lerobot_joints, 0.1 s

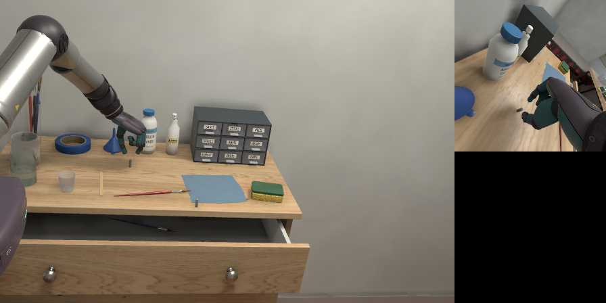R joints -72 64 2 57 -47 54 96, 351 612 879, 0 0 -100, 100 7 0, 14, tips 15 27 124, 15 67 125, 6 44 74, -10 40 66, -21 39 60. Torso joints 706. Camera 358 -735 1513, 20 89 -41, 98 -16 13
{"j1.pos": -72.1, "j2.pos": 64.4, "j3.pos": 2.1, "j4.pos": 57.4, "j5.pos": -47.0, "j6.pos": 53.6, "j7.pos": 96.5, "grip.pos": 14, "thumb_x.pos": 14.5, "thumb_y.pos": 26.6, "thumb_z.pos": 124.5, "index_x.pos": 15.4, "index_y.pos": 66.5, "index_z.pos": 125.1, "middle_x.pos": 6.1, "middle_y.pos": 43.9, "middle_z.pos": 74.4, "ring_x.pos": -10.1, "ring_y.pos": 40.2, "ring_z.pos": 65.9, "little_x.pos": -21.4, "little_y.pos": 39.2, "little_z.pos": 59.9, "t1.pos": 706.2}

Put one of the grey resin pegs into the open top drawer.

{"j1.pos": -72.6, "j2.pos": 66.7, "j3.pos": 1.3, "j4.pos": 57.7, "j5.pos": -47.7, "j6.pos": 51.4, "j7.pos": 98.2, "grip.pos": 14, "thumb_x.pos": 14.5, "thumb_y.pos": 26.7, "thumb_z.pos": 124.5, "index_x.pos": 14.5, "index_y.pos": 67.3, "index_z.pos": 125.2, "middle_x.pos": 6.0, "middle_y.pos": 43.5, "middle_z.pos": 73.7, "ring_x.pos": -10.1, "ring_y.pos": 41.0, "ring_z.pos": 65.7, "little_x.pos": -21.1, "little_y.pos": 39.3, "little_z.pos": 60.0, "t1.pos": 706.2}
